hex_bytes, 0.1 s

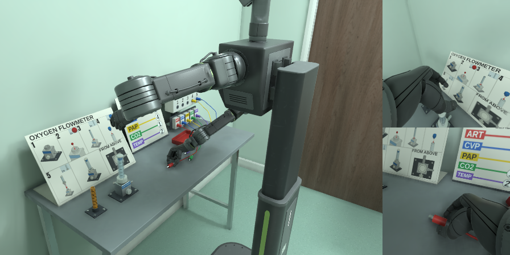R -87 722 1209, -34 83 -44, -79 0 62, 15, tips 13 20 104, 12 59 105, 5 37 62, -9 34 55, -18 33 50. L -269 425 1002, -30 77 57, 88 0 47, 21, tips 13 -16 104, 13 -63 106, 5 -36 62, -8 -34 55, -18 -33 50. Base. Camera 736, 1 40 92, 100 -1 0

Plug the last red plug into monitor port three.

800800800800800800DCA8018198008017EA800800800800800800800800800800800800800800800800BD0800800800800800800800800800800800800800800800800800800
